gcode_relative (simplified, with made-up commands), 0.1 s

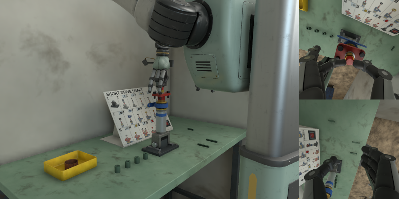R 457 -308 279, 0 0 -100, -85 -53 0, 63, tips 0 -41 144, 23 40 146, 0 40 146, -23 39 147. L 450 -9 300, 3 1 -100, 53 -85 0, 14, tips 0 18 127, 23 -78 145, 0 -14 128, -23 -78 145. Base. Camera -437 635 423, 83 -54 -16, -55 -84 0

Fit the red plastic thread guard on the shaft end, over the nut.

T1 G91 G1 X0.0 Y0.0 Z0.0 A0.0 B0.0 C0.0 S63.7
T2 G91 G1 X-0.1 Y0.3 Z2.9 A0.0 B0.0 C0.0 S0.0
T2 M100 (index) 0.0 -1.1 0.0
T2 M100 (ring) 0.0 -2.1 -0.1
